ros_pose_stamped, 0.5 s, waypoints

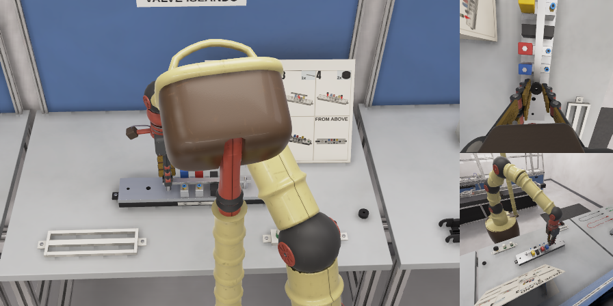R 577 296 88, 0 1 -100, -100 -5 0, 25. Base. Camera -616 262 1386, 69 -8 -72, -10 -99 1
pose: {position: {x: 0.5766, y: 0.2963, z: 0.0884}, orientation: {x: -0.724, y: 0.690, z: 0.002, w: 0.002}}
gripper: {position: 0.0250}
base: {forward: 0.0000, left: 0.0000, turn_left: 0.000}

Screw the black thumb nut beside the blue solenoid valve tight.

pose: {position: {x: 0.5762, y: 0.2963, z: 0.0888}, orientation: {x: -0.598, y: 0.801, z: 0.002, w: 0.001}}
gripper: {position: 0.0400}
base: {forward: 0.0001, left: 0.0002, turn_left: 0.000}
